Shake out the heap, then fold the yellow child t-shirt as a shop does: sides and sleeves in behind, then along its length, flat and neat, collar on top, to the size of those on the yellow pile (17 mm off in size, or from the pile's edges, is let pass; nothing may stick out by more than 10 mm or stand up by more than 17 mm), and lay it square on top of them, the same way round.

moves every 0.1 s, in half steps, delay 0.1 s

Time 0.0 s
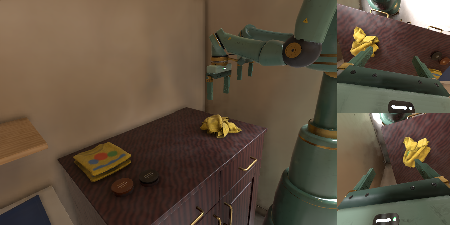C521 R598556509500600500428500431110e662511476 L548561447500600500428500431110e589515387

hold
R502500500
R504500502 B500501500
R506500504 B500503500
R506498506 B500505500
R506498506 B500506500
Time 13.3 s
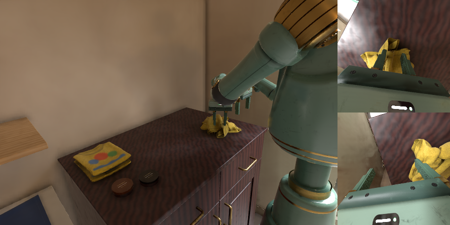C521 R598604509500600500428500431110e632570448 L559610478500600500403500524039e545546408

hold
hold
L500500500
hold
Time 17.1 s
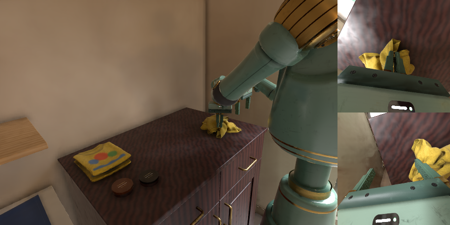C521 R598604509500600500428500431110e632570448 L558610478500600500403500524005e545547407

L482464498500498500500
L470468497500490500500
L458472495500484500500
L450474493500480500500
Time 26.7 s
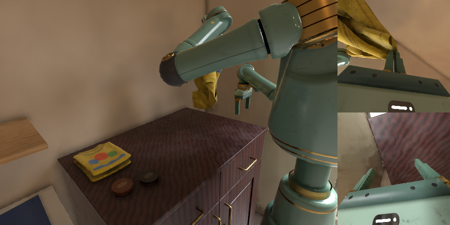C521 R598604509500600500428500431110e632570448 L545499490501518598470406517005e503522386

L496492496501508538500
L498494496501508538500
L498494496501508540500
L496492496503506540500
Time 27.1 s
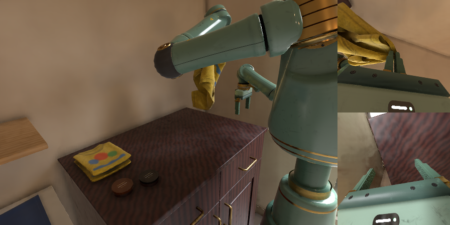C521 R598604509500600500428500431110e632570448 L544498489502518598499402518005e500516384

L498494496501506540500
L498494496501508540500
L498492496501508540500
L498494496501508538500
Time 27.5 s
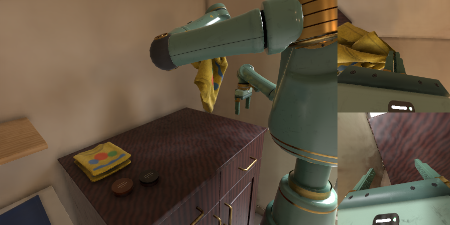C521 R598604509500600500428500431110e632570448 L544497489502517598528405516005e498510383

L498492494501506540500
L498492494501506540500
L498494496501508540500
L498494496501508540500
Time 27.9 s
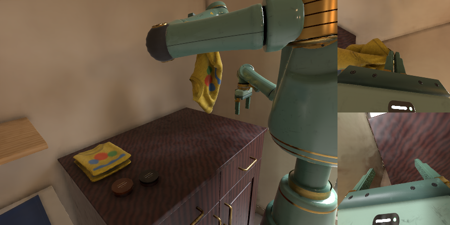C521 R598604509500600500428500431110e632570448 L543495488501517598555417514005e496504381

L496494496501508540500
L498492496501508540500
L498492496501506538500
L498494496501506538500
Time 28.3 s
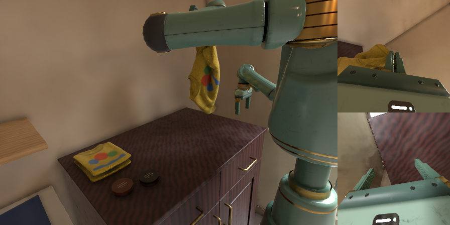C521 R598604509500600500428500431110e632570448 L542494487502517598577437510005e495498379

L498494496501508540500
L496494496501508540500
L496492496501508540500
L498492496501506540500
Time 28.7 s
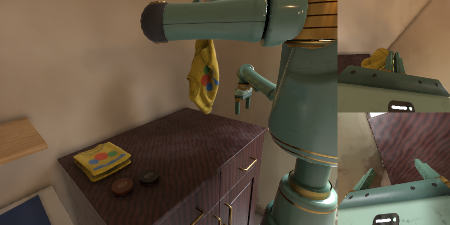C521 R598604509500600500428500431110e632570448 L541493487502517598592461505005e495492377

L498492496501506540500
L498494496501508540500
L498494496501508536500
L498496496501504522500
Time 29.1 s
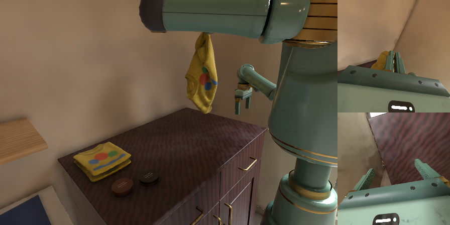C521 R598604509500600500428500431110e632570448 L541492486502517598599486501005e495487375

L500498498
L500498500500500502500
hold
hold
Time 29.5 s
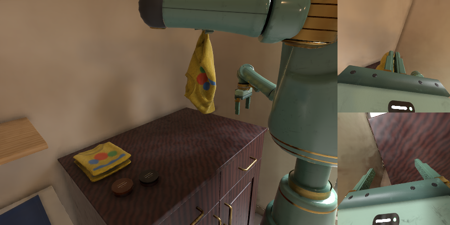C521 R598604509500600500428500431110e632570448 L541491486502517598600497499005e495484375

hold
hold
hold
hold
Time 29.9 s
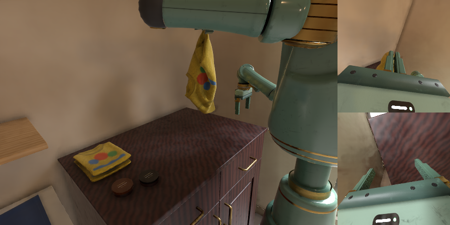C521 R598604509500600500428500431110e632570448 L541491486502517598600496499005e495484375

hold
hold
hold
hold
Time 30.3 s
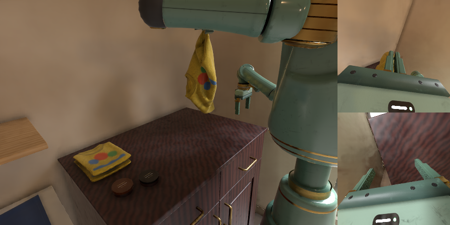C521 R598604509500600500428500431110e632570448 L541491486502517598600496499005e495484375

hold
hold
hold
hold
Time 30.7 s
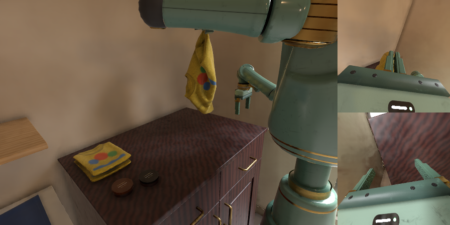C521 R598604509500600500428500431110e632570448 L541491486502517598600496499005e495484375

hold
hold
hold
hold
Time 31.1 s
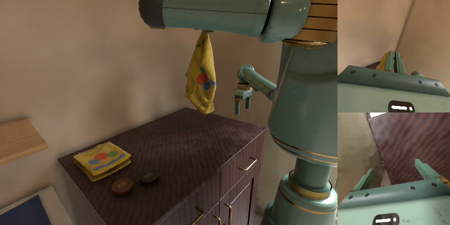C521 R598604509500600500428500431110e632570448 L541491486502517598600496499005e495484375

hold
hold
hold
hold
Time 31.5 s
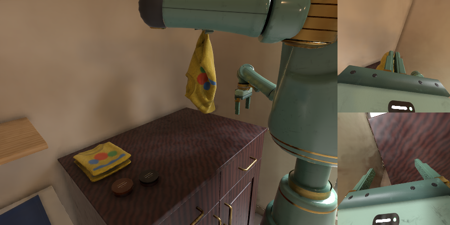C521 R598604509500600500428500431110e632570448 L541491486502517598600496499005e495484375

hold
R500498500502500502460
R496490504506492510460
R492482506512484520463
R490478508515480526500
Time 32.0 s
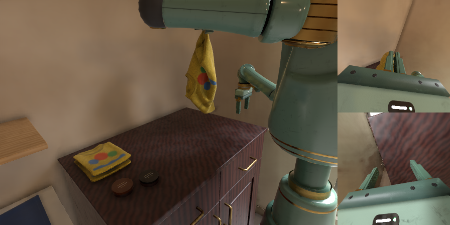C521 R597603510497600502429499429072e634571448 L540491486502517598600496499005e495484375

R488476508517480528500
R488476508517480528500
R488476506517482528500
R488474506515480528500
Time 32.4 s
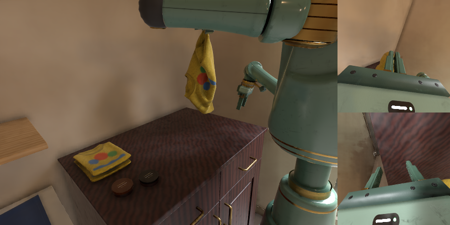C521 R595598511477597512441496420066e644573448 L541491486502517598600496499005e495484375

R488474506515480528500
R490474506517480526500
R490474506517482526500
R488474506517480528500
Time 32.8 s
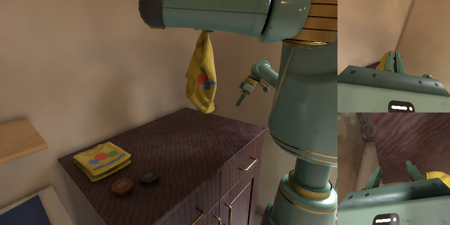C521 R593593513457589518454495412066e653574448 L541491486502517598600496499005e495484375

R488472506517480528500
R490472504515480528500
R490472504515480528500
R486470500511482530500
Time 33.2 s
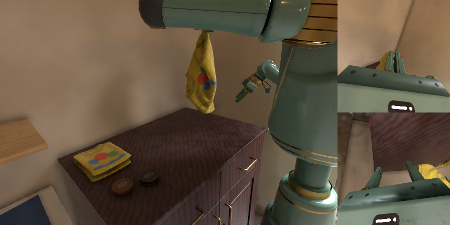C521 R590587514439576520468498405066e660574447 L541491486502517598600496499005e495484375

R482468496505482532500
R482468492501480532500
R484466492501480532500
R484464494501480532500e500500506
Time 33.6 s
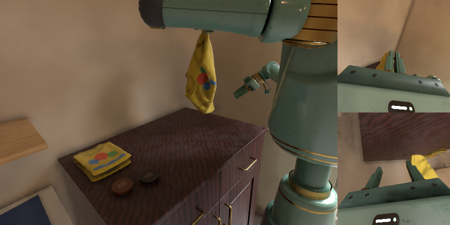C521 R587581513421560513482497402066e664574447 L541491486502517598600496499005e495484375

R484466494501480532500e494500508
R484466492501480530500e494500510
R484464492501482530500
R486464492499482532500
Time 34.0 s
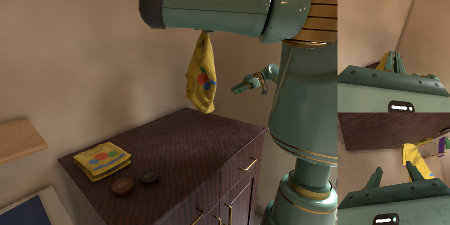C521 R583574512409541501497495400066e663574449 L541491486502517598600496499005e495484375

R486464492499480532500
R488464492501480532500
R488464492501480532500
R488464492501480532500
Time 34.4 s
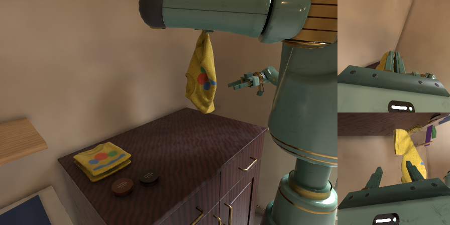C521 R580566511403519488512496401066e662573452 L541491486502517598600496499005e495484375

R490466492501482530500
R494478496500490518500
hold
hold
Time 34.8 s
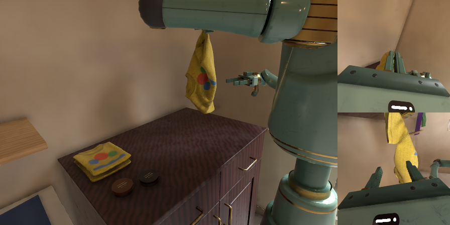C521 R578560510403501476524500403066e659572456 L541491486502517598600496499005e495484375

R502500498500500500500
hold
R500500500
hold
L502492498
L502468498
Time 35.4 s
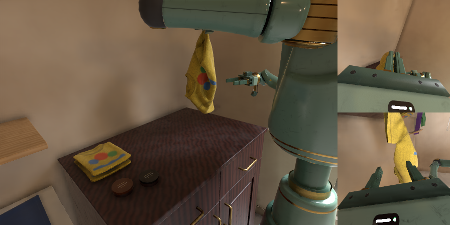C521 R578560510403500476524500403066e659572456 L541491486502517598600496499005e495484375

L502442500
L500428500
L500426500
L500426498
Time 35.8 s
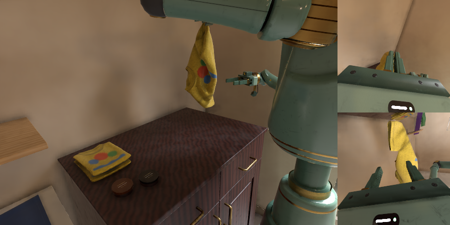C521 R578560510403500476524500403066e659572456 L541482486502517598600496499005e496477374

L500426498
L502426498
L502428500
L502428500
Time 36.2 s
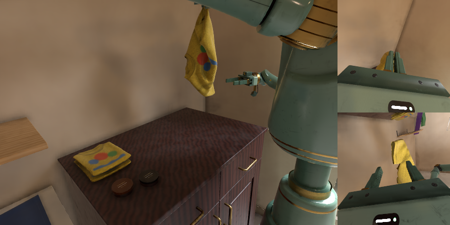C521 R578560510403500476524500403066e659572456 L541467486502517598600496499005e499466372

L500434500
L500458498
L500484498
hold
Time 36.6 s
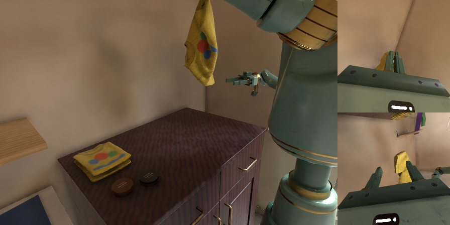C521 R578560510403500476524500403066e659572456 L541454486502518598600496499005e503458371

hold
hold
hold
hold
hold
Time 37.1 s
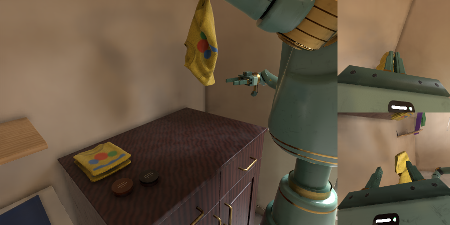C521 R578560510403500476524500403066e659572456 L541454486502517598600496499005e503458371

hold
hold
hold
hold
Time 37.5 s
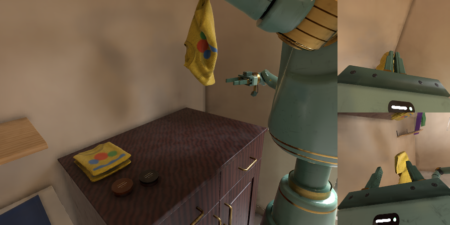C521 R578560510403500476524500403066e659572456 L541454486502517598600496499005e503458371

hold
hold
hold
hold
hold
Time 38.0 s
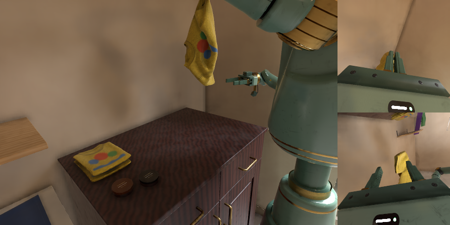C521 R578560510403500476524500403066e659572456 L541454486502517598600496499005e503458371

hold
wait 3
R502508506502502488500 L476522505500492500500
R504518512503506474500e510496512 L450546509500482500500
R504522516503508466500e514494518 L436560511500478500500
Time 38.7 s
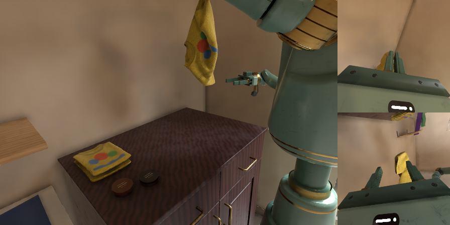C521 R578561510403503477523500403066e660572457 L539455486500517598600496501005e503459371

R504522518503508464500e519492522 L436560511500478500500
R506520516503506464500e519488526 L438558511500478500500
R508520516505506466500 L442556511500478500500
R508520516505508466500 L440558509500478500500
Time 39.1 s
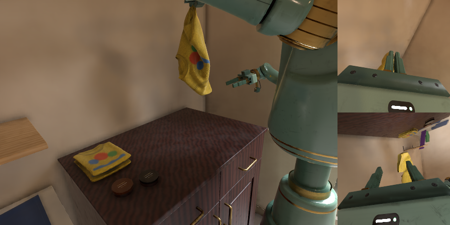C521 R579565514406528482518497402066e663570461 L526468489484518597599496516005e499467372

R508520518503508464500 L440560509500478502500
R508520516503506464500 L438558509500478500500
R508520516503506466500 L440556511500478500500
R510520516505506466500 L440558509500478500500
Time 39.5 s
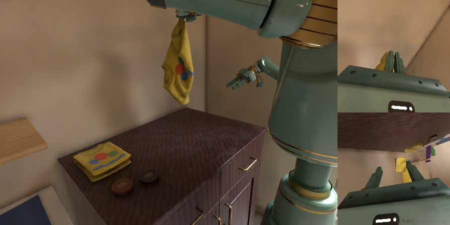C521 R581570517415551488512496401066e666567468 L513480491470518594595496531005e497474375

R510520516505506466500 L440558509500478500500
R512520516503508466500e497482536 L440558507500478500500
R510518516503508466500e493482536 L440556507500478502500
R510518516503506464500e493478538 L440558509500478502500
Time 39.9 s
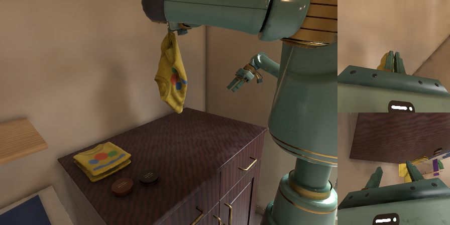C521 R583574521430571493506497400066e667563475 L500492493455518588589496546005e496482378

R512518516503506464500e491474538 L440558509500478500500
R514516518505508466500e489476534 L440558507500478500500
R512516516505508468500 L448556505500480500500
R512514514501506474500 L476558503
